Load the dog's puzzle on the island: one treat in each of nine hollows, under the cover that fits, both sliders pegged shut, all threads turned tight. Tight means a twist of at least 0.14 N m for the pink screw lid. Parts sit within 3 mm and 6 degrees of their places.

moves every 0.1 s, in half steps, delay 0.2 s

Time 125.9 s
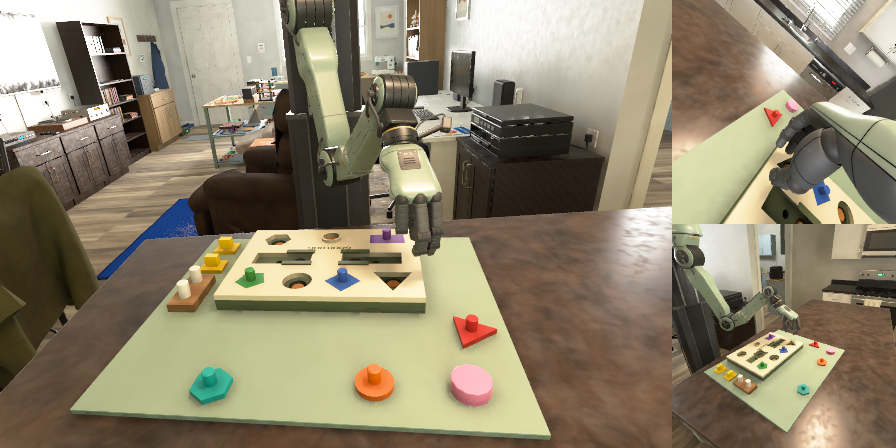C524 R532580407500600501509501400035t520529649i531583650m508584650r487548579e498573504

R536502397497498499500
R534514402
R530526412
R519540441
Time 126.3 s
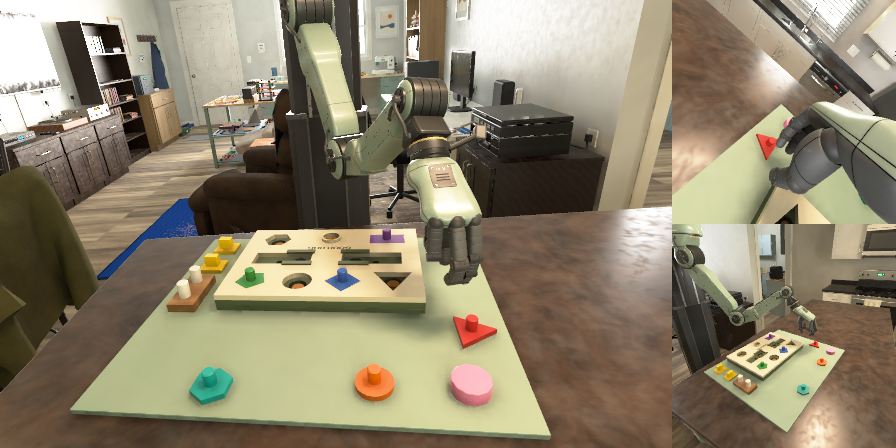C524 R541582382500600502509502400035t520529649i531583650m508584650r487548580e505560483

R509546472
R503532494
R500512500
hold
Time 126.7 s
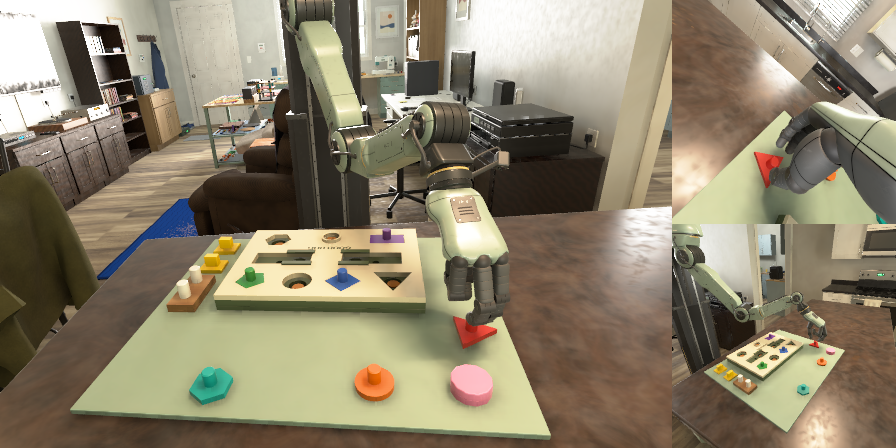C524 R543589373500600501509501400035t520529649i531583650m508584650r487548580e507556479

hold
R500510500t500502500i500497500m500498500
R500520500t500506500i500494500m500495500
R500524500i500494500
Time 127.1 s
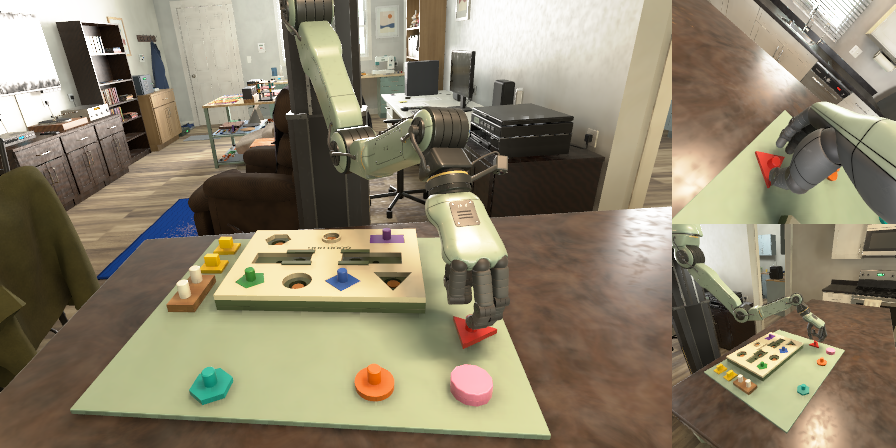C524 R543590373500600500509500400035t520529649i531583650m508584650r487548580e506557480

R500522500t500505500i500494500m500495500
R500518500t500505500i500494500m500495500
R500510500i500494500m500495500
R500504500t500505500i500493500m500495500
